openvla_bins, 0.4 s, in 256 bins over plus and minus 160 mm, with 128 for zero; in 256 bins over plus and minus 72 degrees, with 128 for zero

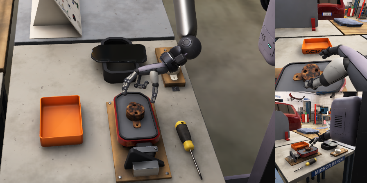R 4 12 1278, -30 95 -8, -94 -27 21, 72, tips 13 -3 104, 20 82 105, 5 82 106, -9 34 55. Base. Camera 969, 6 -74 -67

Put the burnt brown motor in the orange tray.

123 148 133 127 129 128 192 128 133 129 128 126 129 128 126 128 128 128 128 128 128 128
